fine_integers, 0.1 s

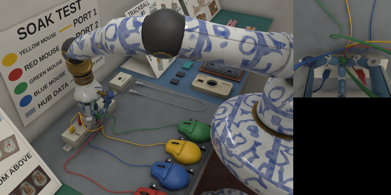R 594 140 45, -13 -1 -99, 51 86 -8, 9, tips 0 -15 134, 10 10 134, -7 4 131. Base. Camera 131 616 675, 37 -66 -65, -87 -49 0
59434,14032,4543,-7987,-29115,710,948,0,-1536,13393,1042,1040,13387,-718,382,13054,0,0,0

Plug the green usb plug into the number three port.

59624,14031,4564,-7990,-29116,709,0,0,-1043,13125,756,436,13048,-732,384,13049,6,-14,-1
